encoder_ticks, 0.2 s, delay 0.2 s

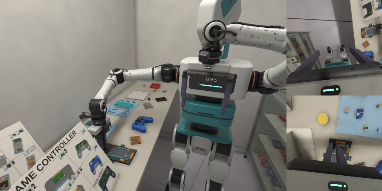R joints 73 75 -85 92 -95 79 -78, 431 -467 34, 0 0 -100, -100 -10 0, 15. L joints 125 10 -89 87 124 -98 80, 373 -15 348, 0 0 -100, 0 -100 0, 128. Torso joints 403. Base. Camera 936 4 611, -84 -39 -38, -41 91 -1
2883,2904,1080,3098,972,2948,1157,15,3469,2156,1030,3033,3461,935,2955,128,403,0,0,2048

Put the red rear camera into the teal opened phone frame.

2887,2905,1083,3099,973,2955,1157,1,3469,2156,1030,3033,3461,935,2954,128,403,0,0,2048
